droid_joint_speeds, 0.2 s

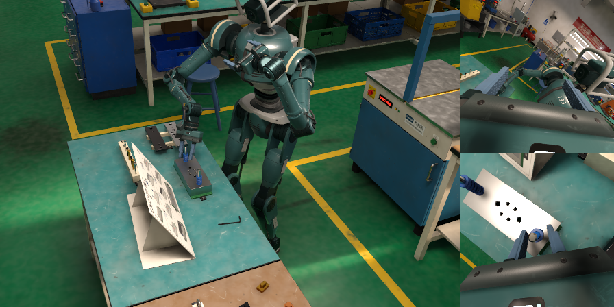R joints 45 28 -73 103 31 -72 47, 468 -41 72, 43 20 -88, 41 -91 -1, 38. L joints 66 39 -10 98 -44 87 -2, 375 162 608, -20 -97 -11, -90 14 41, 110. Torso joints 476. Base. Camera 1634 1284 1367, -60 -54 -59, -69 72 4

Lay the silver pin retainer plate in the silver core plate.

[0.02, 0.01, 0.02, 0.04, 0.03, -0.05, 0.00, 0.65, 0.00, 0.00, 0.00, 0.00, 0.00, 0.00, 0.00, 0.00, 0.000, 0.000, 0.000, 0.00]
